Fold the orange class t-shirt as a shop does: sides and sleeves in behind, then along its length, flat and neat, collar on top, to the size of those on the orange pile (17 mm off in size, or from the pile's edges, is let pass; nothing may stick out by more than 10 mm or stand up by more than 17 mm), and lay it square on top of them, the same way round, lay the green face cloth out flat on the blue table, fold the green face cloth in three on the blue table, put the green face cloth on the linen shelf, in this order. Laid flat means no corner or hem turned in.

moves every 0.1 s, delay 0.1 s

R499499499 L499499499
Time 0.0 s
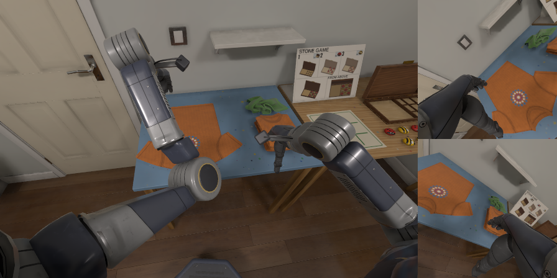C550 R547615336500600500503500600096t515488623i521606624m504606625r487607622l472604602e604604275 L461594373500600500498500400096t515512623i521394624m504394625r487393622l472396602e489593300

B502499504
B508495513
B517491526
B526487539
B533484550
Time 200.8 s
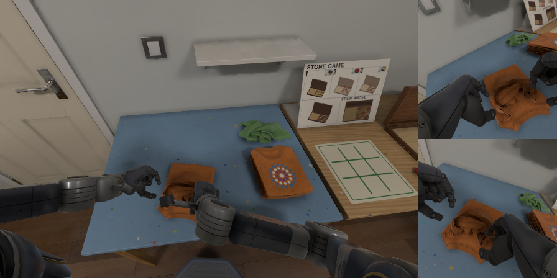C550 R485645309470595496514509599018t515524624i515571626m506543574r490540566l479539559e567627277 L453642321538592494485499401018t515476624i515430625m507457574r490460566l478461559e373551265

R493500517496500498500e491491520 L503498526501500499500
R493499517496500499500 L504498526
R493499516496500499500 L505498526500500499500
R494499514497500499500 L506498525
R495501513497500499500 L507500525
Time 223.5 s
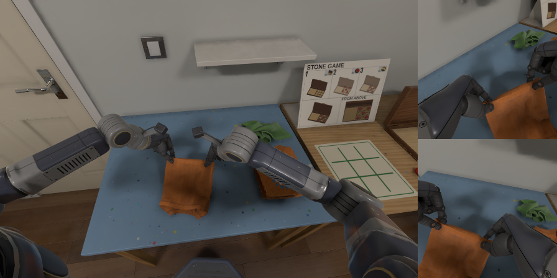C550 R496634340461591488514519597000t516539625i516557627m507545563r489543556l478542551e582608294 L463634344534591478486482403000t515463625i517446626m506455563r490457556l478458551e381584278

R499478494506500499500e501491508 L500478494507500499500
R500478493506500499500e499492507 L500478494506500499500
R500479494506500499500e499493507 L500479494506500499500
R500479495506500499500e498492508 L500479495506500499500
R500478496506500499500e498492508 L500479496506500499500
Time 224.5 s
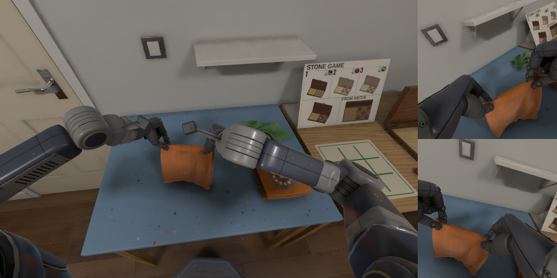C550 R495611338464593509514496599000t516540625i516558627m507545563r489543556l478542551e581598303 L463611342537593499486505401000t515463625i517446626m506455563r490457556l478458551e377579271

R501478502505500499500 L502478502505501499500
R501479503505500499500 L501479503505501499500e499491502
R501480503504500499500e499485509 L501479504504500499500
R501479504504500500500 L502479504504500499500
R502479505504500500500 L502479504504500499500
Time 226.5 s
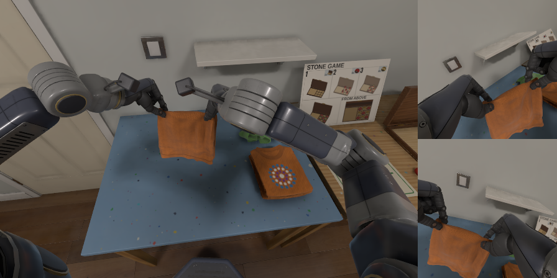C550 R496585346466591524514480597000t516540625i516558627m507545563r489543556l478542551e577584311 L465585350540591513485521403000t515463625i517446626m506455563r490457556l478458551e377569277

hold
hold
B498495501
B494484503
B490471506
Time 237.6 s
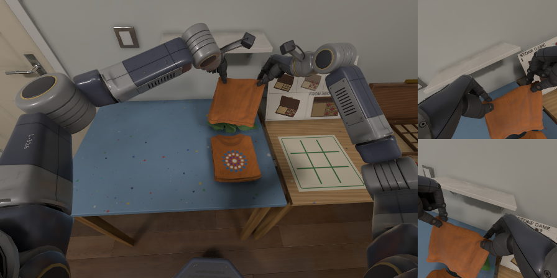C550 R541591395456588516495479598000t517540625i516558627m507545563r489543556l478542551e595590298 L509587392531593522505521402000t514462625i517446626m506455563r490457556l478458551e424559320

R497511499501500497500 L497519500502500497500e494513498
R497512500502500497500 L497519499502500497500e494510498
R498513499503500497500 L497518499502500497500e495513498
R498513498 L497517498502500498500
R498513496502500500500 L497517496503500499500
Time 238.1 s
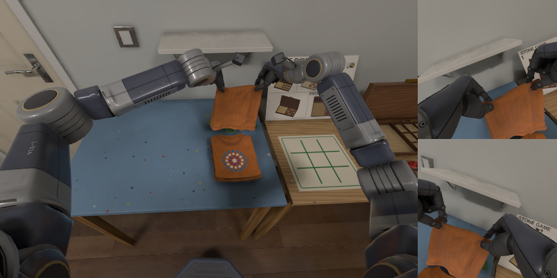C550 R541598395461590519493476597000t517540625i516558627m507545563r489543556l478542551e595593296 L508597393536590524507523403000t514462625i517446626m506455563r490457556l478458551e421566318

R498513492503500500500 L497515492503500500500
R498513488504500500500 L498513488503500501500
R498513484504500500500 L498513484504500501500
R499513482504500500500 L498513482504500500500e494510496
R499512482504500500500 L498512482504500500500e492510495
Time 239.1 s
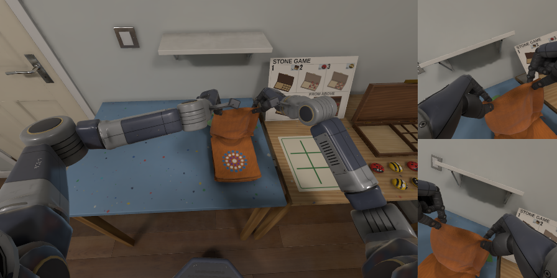C550 R540612381460586531493463593000t517540625i516558627m507545563r489543556l478542551e594613277 L507613379536586536507536407000t514462625i517446626m506455563r490457556l478458551e414580313

R499510483503500500500 L499511483503500501500
R499511483504500500500 L499511483504500501500e498509496
R499511483504500500500 L499511483504500500500
R499511483504500501500 L499511483504500500500
R499512483504500500500 L499512484505500500500
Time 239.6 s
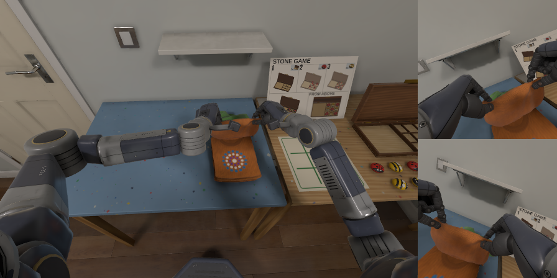C550 R539619373460584537494457590000t517540625i516558627m507545563r489543556l478542551e590622264 L506619371535584542506543410000t514462625i517446626m506455563r490457556l478458551e412587310

R499512484505500500500 L499512484505500501500
R499511484505499500500 L499512484505500501500e500512494
R500512483505499500500 L500512483505500500500e500511494
R499512483505500500500 L500512484505500500500
R499512483505500501500e479511473 L499512484505500500500
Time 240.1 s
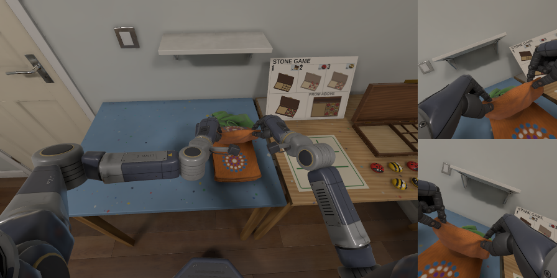C550 R539626365459580545494449586000t517540625i516558627m507545563r489543556l478542551e579630249 L506626362534580550506551414000t514462625i517446626m506455563r490457556l478458551e412594306

R500512483505500501500e480509474 L499512483505500500500
R500511484505500500500e481506475 L500511483505500501500
R500510484505500500500e494499476 L500511483505500501500
R500510483505500500500e516491476 L501511483505500500500
R501512482505499500500e533484477 L500511483506500500500
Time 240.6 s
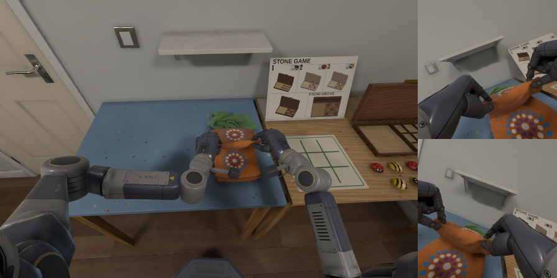C550 R539631357459574553495440580000t517540625i516558627m507545563r489543556l478542551e576631234 L506632354534575557506559420000t514462625i517446626m506455563r490457556l478458551e413601303

R500512482505499500500e539479481 L500510483506500500500
R500512482504500501500e539477486 L500510483505500500500
R500511482504500501500e536476490 L500511483505500501500
R500510482505500500500 L500511483505500501500
R500510483505500500500 L501510482504500500500
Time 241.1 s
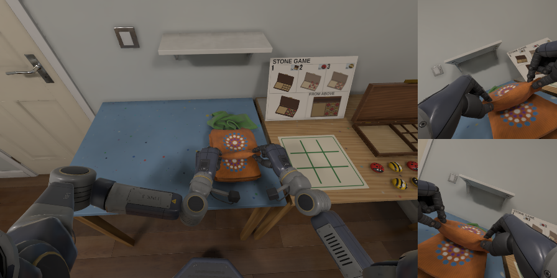C550 R540637348458569559495433574000t517541625i516558627m507545563r489543556l478542551e595619226 L507637345533568565505567426000t514462625i517446626m506455563r490457556l478459551e415606300

R500509484504500500500 L501509483504500500500
R500507485503499500500e521481502 L500508485503500500500
R500506487503499501500e518483504 L500506488502500500500
R500504491e512489504 L500504491502500500500
R500502495501500500500e506495503 L500502495
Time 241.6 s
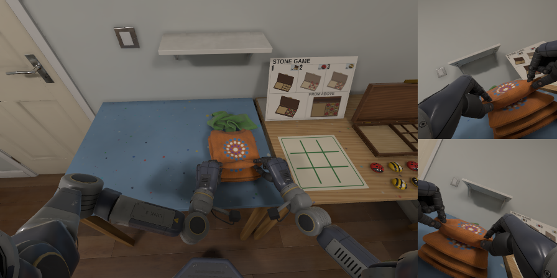C550 R540642340457564564495428569000t517541625i516558627m507545563r489543556l478542551e605610227 L507642338533565569505572430000t514462625i517446626m506455563r490457556l478459551e417610298

R499500498e502499502
Re500500501
L499500499
hold
hold
hold
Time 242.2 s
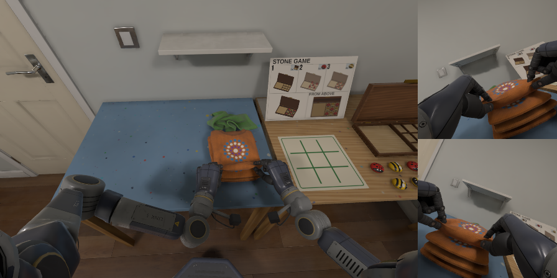C550 R540642340457564564495428569000t517541625i516558627m507545563r489543556l478542551e605609227 L507642337533564569505572431000t514462625i517446626m506455563r490457556l478458551e417610297

R499501498501500500500e503498504 L499501498501500500500
R499502498502500500500e506495507 L499503497503500501500
R500504497503500500500e507494509 L499504497504500501500
R500505496505501500500e507495510 L499505496504500500500
R500506496505501500500 L499506496504500500500
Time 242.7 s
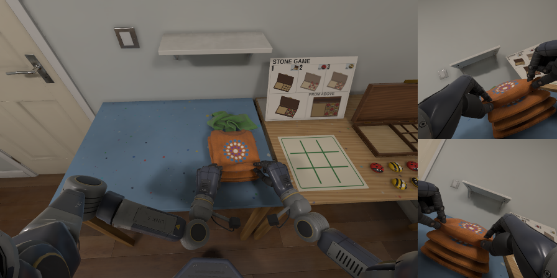C550 R540644339458561567496425565000t517541625i516558627m507545563r489543556l478542551e608607231 L507644336533561572504575434000t514462625i517446626m506455563r490457556l478458551e418611297

R500505497504500500500 L500505496505500500500
R499504497503500500500 L499504497504500501500
R499503497502500500500 L499503497502499501500
hold
hold
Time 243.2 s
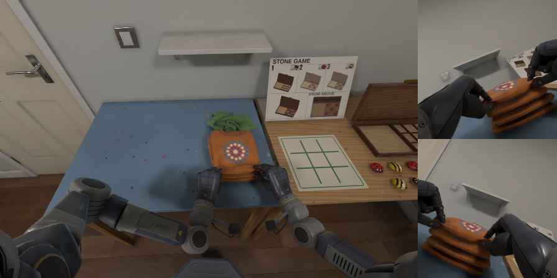C550 R540646338458557570496421562000t517541625i516558627m507545563r489543556l478542551e609607232 L507646335532557576504579438000t514462625i517446626m506455563r490457556l478458551e420613296

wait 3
Rt499516494i503482493m500500501r500500501l500500501 Lt503482494i503518493m500500501r500500501
Rt498504497i501492496m500500502r500498504l501499504 Lt502494497i501506497m500501505r500500503l501501503
Rt498492499i500503498m500500506r501498508l501498506 Lt501506499i499493499m500502508r500502508l501503505
Rt498489500i499507499m500499509r500498508l501498507 Lt500509500i497488500m500500506r500502508l500502505
Rt498489500i499508500r500499505 Lt501510500i498489499m500500504r500502506
Rt499492500i499506500m500499504r500499503l500499503 Lt500510500m500500502r500501503l500500502
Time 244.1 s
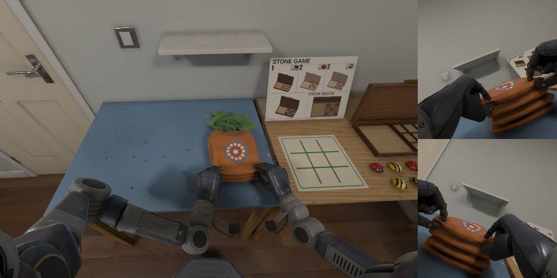C550 R540646338458557570496421562006t516533624i515563625m507544572r490541564l479539558e609607232 L507646336531557576504579438005t515466624i515436626m506456570r490459564l478461556e420613296

Rt499492500i500502500m500500502 Lt500510500i500499499m500500502
Rr500500501 Lt500509501m500500502r500500501l501500502
Rt499494501 Lt500503501m500500503l500500502
Rt500498501i500499500 Lt500495500i501506499m500500501r500500499l500500501
Rt500506499i501493498m500499499r500500499l501500499 Lt501487498i502512497m500500497r500500497l500499498
Rt501513497i502487496m500500497r500500497l501500497 Lt501484496i502515496l501499497
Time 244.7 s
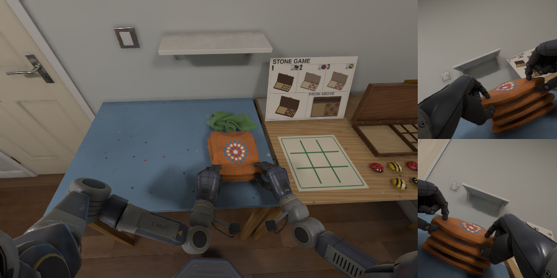C550 R540646338458557570496421562010t515530624i515565625m507544574r490540566l478539560e609606232 L507646336531558576504579438006t516468623i516437625m507456573r490460565l478461559e420613296

Rt501515496i502486495 Lt500493498i500505498m500500497r500500497
Rt500505499i500496499m500500497r500500497 Lt499502501i499497501m500500497r500500497l501499498
Rt499497501i499503501m500500497r500500497l501500497 Lt499503501m500500497l500500498
Rm500500497 Lr500499498
Rt500498501i500502501m500500497r500501498l500501498 Ll500500499
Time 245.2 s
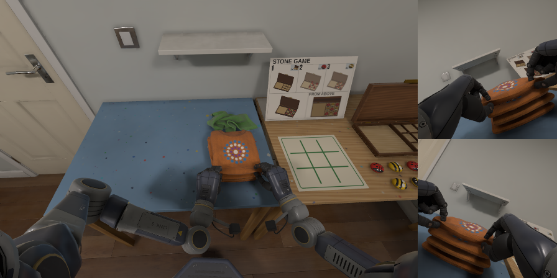C550 R540646338458558570496422562000t515536623i516558624m507544569r490540562l479539556e609607232 L507646335531557576504579438000t515463623i516441624m507456568r490460561l479460555e420613296

Li500499501
Rt500499501i500501501m499500500 Lt500501501i500498501m500500501r500500501l500500501
R500499496501500500500m499500502r500500501l500500501 L499499496m500500502
R500499492r500500502l500500502e505493502 L499499493501501499500m500500503r500500502l500501502e501499502
R500499489m500500503e508490503 L499499490m500500503r500500502l501501502e501499502
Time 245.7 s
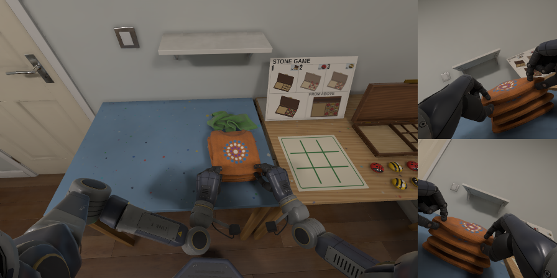C550 R541646336458557571496421561003t515534624i516561625m506544569r490541561l479540555e610605232 L507646334532557576504579439002t515465624i516439625m507456569r490459561l478460555e420613296

R500498488r500500502l500500502 L499498489r500500502
R501497489m500500502r500500502 L499496488499500500500t500506500i499497500m500501504r500501503l500500503
R501495490499500500500t500495500i499504500m500499503r500499503l501499503e499497486 L499495489498500500500r500500502l500500502
R500494491497500500500m500499503r500500502e496498482 L500494491497500500500m499500502r499500502l500500502
R499494494497499500500m500500502r500500502l500500502e497498486 L500494494497500499500m499499501
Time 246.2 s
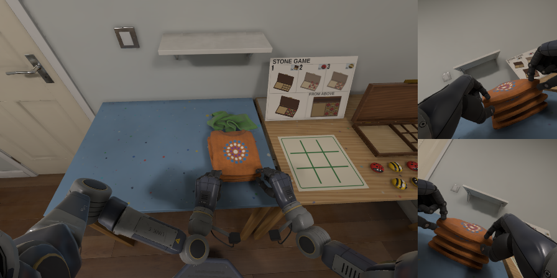C550 R541644331458558569496422563008t515530624i515563625m506543573r490540565l479539559e611602227 L507644329533559574504577437008t515470624i515436625m507457574r490460565l479461559e420613296

R500497497m500501501l500500501e499499494 Lr500500501
R500499499e500500499
Re501500501 L499500500
hold
hold
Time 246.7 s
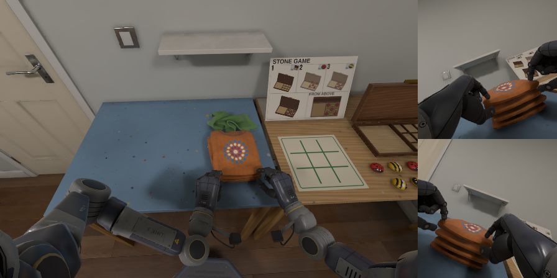C550 R541643330457559568495423564011t515529624i515564625m506544574r490540566l479539560e610602226 L507643328533560573505576436010t515471624i515436625m506456574r490460566l479461559e419613296

R498496499499501499500 L493497499499502501500
R497493499497502498500e497501494 L486495499497504503500
R495490499495503496500e498500495 L480492498495506504500
R493488498494503495500e499500495 L476490498494507504500
R493487498495503496500e499500497 L476490498494507505500
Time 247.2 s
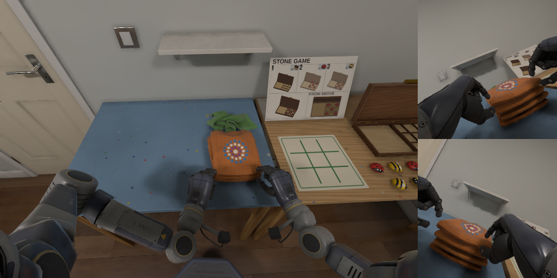C550 R540640330463566566494428569011t515529624i515565625m506544574r490540566l479539560e610602223 L499640328536566566495572431010t515471624i515436625m506456574r490460566l479461559e409603299

R493488498495502496500e500500500 L478491498494506505500
R495491498496501497500e502499504 L483493499495505504500
R496494498497501498500e504497507 L487495499496504503500
Re503498505 L493497499
hold
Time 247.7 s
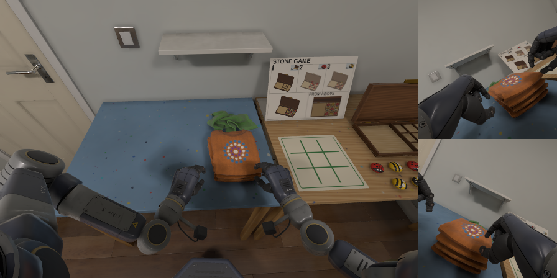C550 R538636330468572562493433574011t515529624i515565625m506544574r490540566l479539560e611601225 L491638327536573557485565426010t515471624i515436625m506456574r490460566l479461559e400589301

hold
R500499499
hold
Ri500501500
Rt515504500i500509501m500499504r500500501
Rt539523492i499535498m498509530r499500517l500499504
Rt549542477i504561486m496551551r496526548l496508529
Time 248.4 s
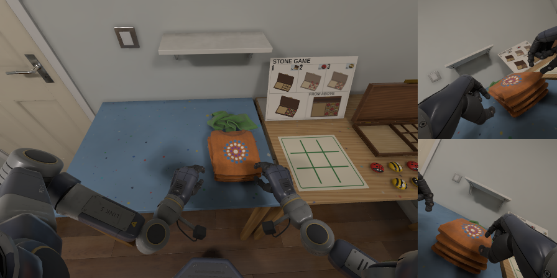C550 R538636330468572562493433574011t531534624i515576626m506543582r490539570l479539560e611601225 L491637327536573557485565426010t515471624i515436625m506456574r490460566l479461559e400589301

Rt536556462i510564475m497595533r492578547l488542544
Rt504557455i509539480m500595502r493598517l479577524
Rt494537469i508517487r496576488l481572500
Rt488519485i504507493l494546482
Rt493506497i503506493m501510491r500510491l500513491
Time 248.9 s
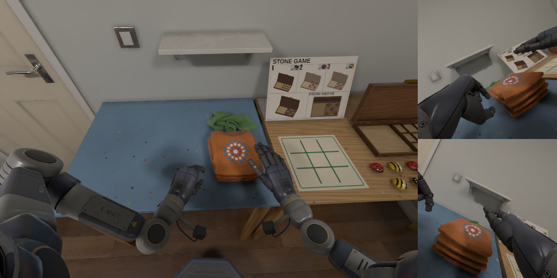C550 R538636330468572562493433574026t560602575i526639602m504647609r483638604l458617591e611601225 L491637327536573557485565426010t515471624i515436625m506456574r490460566l479461559e400589301

Rm500507493r500506494l502506494 Li500499500
Lt515496500i499488501m500501504r500500501
Rt500500499i500501499 Lt538478493i500463498m499491530r500502515l501502505
Rt501500500r500502499 Lt549459478i506437484m497449551r496477547l497493529
Rt499500500 Lt537445462i507440477m497404532r492426549l487458544
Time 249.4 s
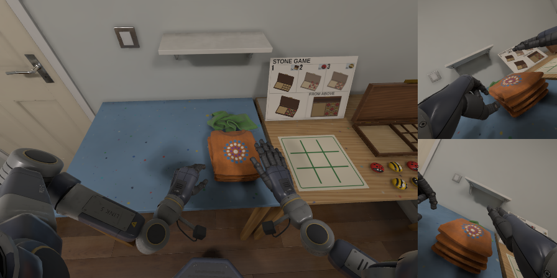C550 R538636330468572562493433574030t556604574i527643597m504654602r482645598l460623585e611601225 L491637327536573557485565426014t551453619i516400624m505447606r490461585l481462568e400589301

Rt499500500 Lt505443456i510458475m500404500r492396514l479422524
Rr500500499 Lt491462469i507482485m501441480r496417486l483425498
Rr500501498 Lt489482486i505492491l493458485
Lt492495498m500492493r500490490l500488491
Rr500501498 Lt496498499m500495495l501495495
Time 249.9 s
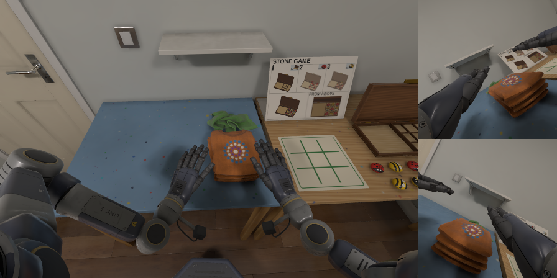C550 R538636330468572562493433574030t555604574i527643597m504654602r483644599l460623585e611601225 L491637327536573557485565426028t559398575i526358598m504351606r483357599l459382590e400589301

Rr500502497 Lm500496496e491509487
Ll500496496e483518473
Rr500503497 Lm500499499e483522467
Le485521466
Le488521465
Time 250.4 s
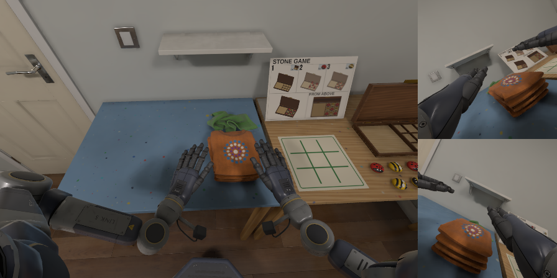C550 R538636330468572562493433574030t555604574i527643597m504654602r483645598l460623585e611601225 L491638327536573558485565426029t556396574i527357597m504347602r482355597l460377585e393598288

Rr499502497 Le491520464
Rr500501499 Le493520464
Rr499500500 Le496519463
Rr500499501 L500500498e499518463
R498500502499500499500r500500499 L496500500500502500500e496507473
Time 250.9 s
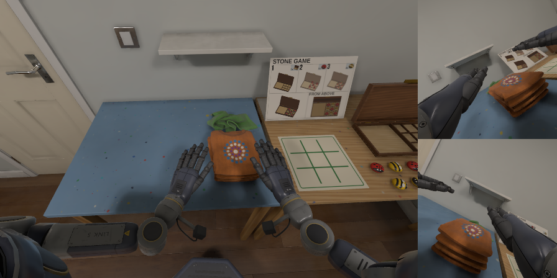C550 R538636330468572562493433574030t555604574i527643597m504654602r482646597l460623585e611601225 L491638327536573558485566426029t556396574i527357597m504347602r482355597l460377585e391609268

R495502508498501498500r500500499e509499527 L490502503498505502500e488490490
R490504516497502496500r500499500e511499543 L482503508497508503500e480473502
R487506522495502495500r500499501 L476505512496510504500
R486506523495502494500 L473507514496512506500
R486506522495502494500 L474507514497513506500
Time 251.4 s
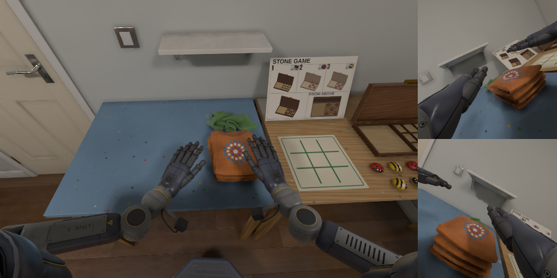C550 R533639339475578557490439579030t555604574i527643597m504654602r482645597l460623585e614602246 L481640331539579547468560426029t556396574i527357597m504347602r482355597l460377585e380594266

R487506520495502495500 L476507513497512505500
R488506519496502496500 L479507514497512505500
R489506517496501496500 L481507514498513505500
R490506516496501496500 L483507515498513505500
R491506515497502496500e487508520 L484509515498513505500
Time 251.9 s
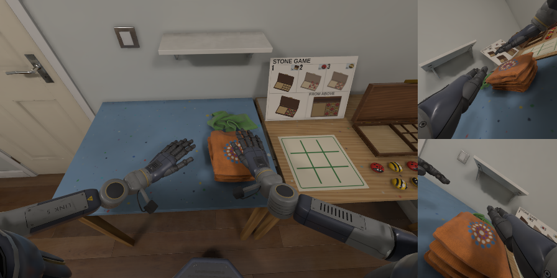C550 R526643349483585550488448584030t555604574i527643597m504654602r482645597l460623585e609604266 L470645339540585534446552434029t556396574i527357597m504347602r482355597l460377585e377590259

R492506514498502497500e485512514 L486509514498513505500e516537484
R493506512498501497500e488508513 L489509514498513504500
R494506510499501497500e491503514 L493509515499513504500
R496506508499501498500e492502511 L496509516499513504500
R497505507499501499500 L498509516499513504500
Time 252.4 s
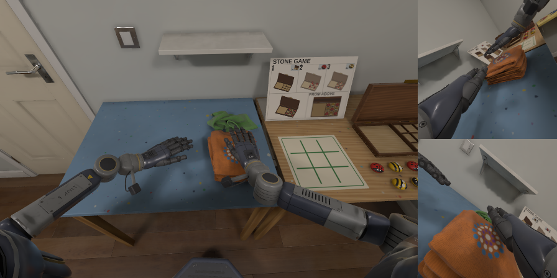C550 R523647356490588547487452587030t555604574i527643597m504654602r482645597l460623585e603607274 L464651348539589521427544448029t556396574i527357597m504347602r482355597l460377585e384602261

R498505505500501499500 L500509516500513503500
R498505504500501498500 L500509516501514503500
R498506504 L500510517501514503500
R499506504500500499500 L500510518501513503500
R499505503 L501510517501513503500
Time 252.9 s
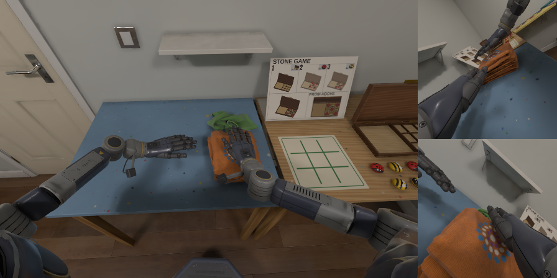C550 R522650359493588547487453587030t555604574i527643597m504654602r482645597l460623585e600609276 L463656357538592511413540470029t556396574i527357597m504347602r482355597l460377585e391603278

R499504502500501499500 L501510516501512502500
R500503501 L501508514501510502500
R500502499 L500506511501508502500
R500501499 L500503506501505501500
hold
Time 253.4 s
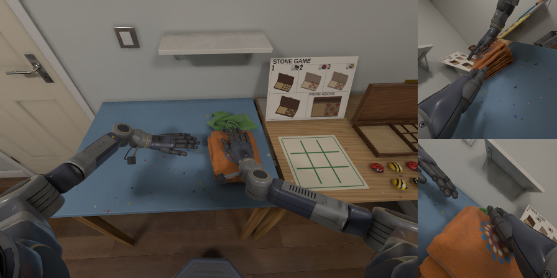C550 R521652360494588547487453587030t555604574i527643597m504654602r482645597l460623585e598610277 L463661364537593506408538486029t556396574i527357597m504347602r482355597l460377585e399601291

L500500499500500500500
L500500499
hold
R501500497
R501501494
R501503490
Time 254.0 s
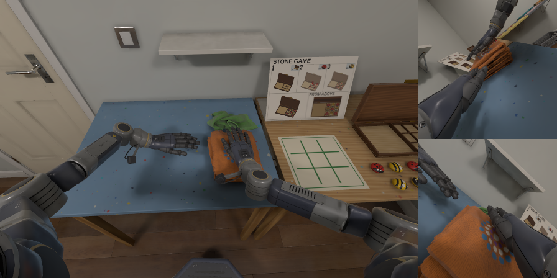C550 R522652359494588547487453587030t555604574i527643597m504654602r482645597l460623585e599610276 L463661364537593506408538486029t556396574i527357597m504347602r482355597l460377585e399601291

R501504488500499501500
R501506488
R501507490
R500508493
R500510495
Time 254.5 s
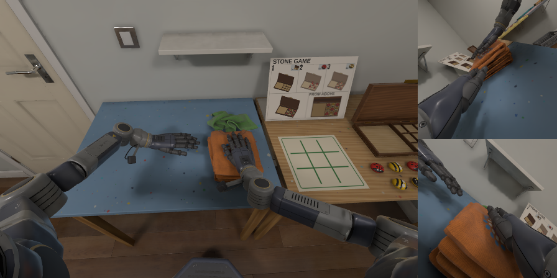C550 R522656354493588547487453587030t555604574i527643597m504654602r482645597l460623585e600611272 L463661364537593506408538486029t556396574i527357597m504347602r482355597l460377585e399601291

R501509497
R501508498
R500505498
hold
hold
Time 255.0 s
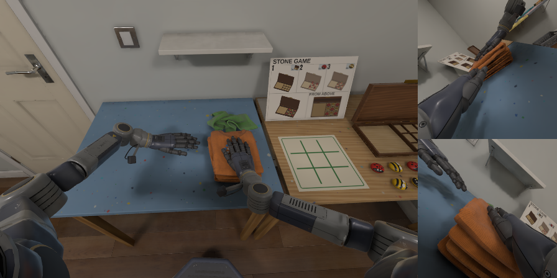C550 R522660353493588546487453587030t555604574i527643597m504654602r482645597l460623585e599613270 L463661364537593506408538486029t556396574i527357597m504347602r482355597l460377585e399601291

hold
hold
hold
R501500500
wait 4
R500499498
R500499497
R500499496
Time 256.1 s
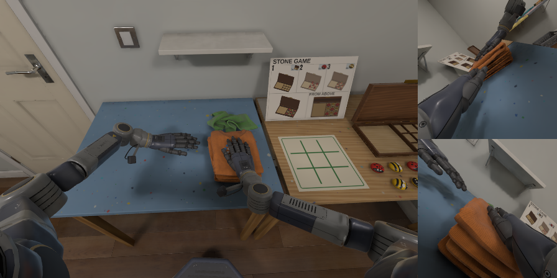C550 R522660353493588546487453587030t555604574i527643597m504654602r482645597l460623585e599613270 L463661364537593506408538486029t556396574i527357597m504347602r482355597l460377585e399601291

R500499495
R500499494
R500500494500501500500
R500500495
R500499495
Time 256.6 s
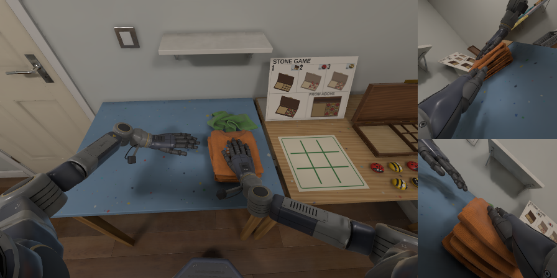C550 R522660350493588546487453587030t555604574i527643597m504654602r482645597l460623585e599613269 L463661364537593506408538486029t556396574i527357597m504347602r482355597l460377585e399601291

R500499496
R500500497
hold
hold
R500499499
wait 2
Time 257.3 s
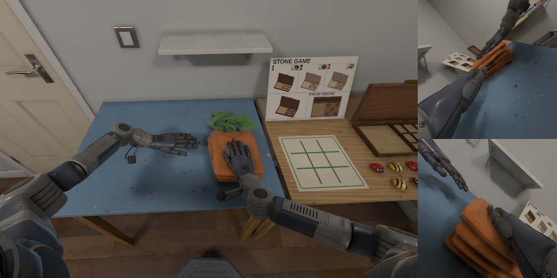C550 R522659349493588546487453587030t555604574i527643597m504654602r482645597l460623585e599613269 L463661364537593506408538486029t556396574i527357597m504347602r482355597l460377585e399601291

hold
R500502499
R501504499
R501505499500500499500
R500504499
R500504499
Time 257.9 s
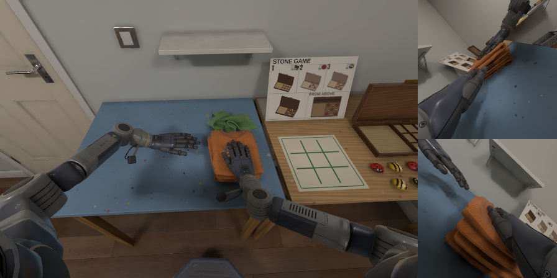C550 R522661349494588547487453587030t555604574i527643597m504654601r482645597l460623585e599614269 L463661364537593506408538486029t556396574i527357597m504347602r482355597l460377585e399601291

R500504499
R500503499m500499501
hold
R500501499500500500500
Rr500499501
Rm500499501r500499502
Rt501500501
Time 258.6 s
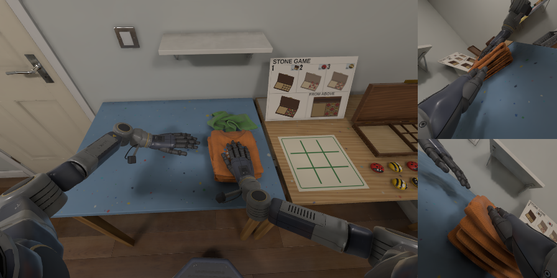C550 R522662349494588547487452587030t555604574i527644596m504654601r482645597l460623585e599614268 L463661364537593506408538486029t556396574i527357597m504347602r482355597l460377585e399601291

hold
Ri500499501m500499501
hold
R501501499r501499501
hold
R501501498
R501501497i500501500r500499501
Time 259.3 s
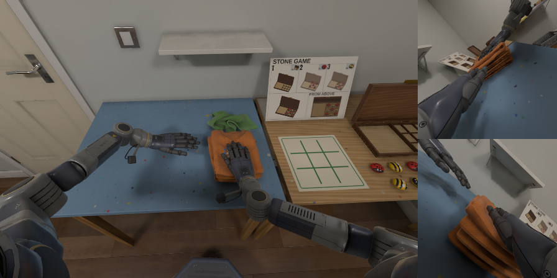C550 R522662349494588547487452587029t556604574i527643597m504653602r483645597l460623585e599614268 L463661364537593506408538486029t556396574i527357597m504347602r482355597l460377585e399601291

R500501496
R500501496t499500500m501499501
R500501495
R501501495499499501500
R501501495t501500500i500499500m500499501
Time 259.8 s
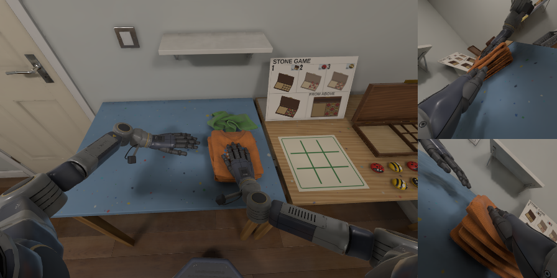C550 R522663347493588547487453587030t554604574i527644596m505653602r483645597l460623585e599614267 L463661364537593506408538486029t556396574i527357597m504347602r482355597l460377585e399601291

R500501495
hold
R500501497i500500499
Rt501499500
Rt502499500m500500501r499498502
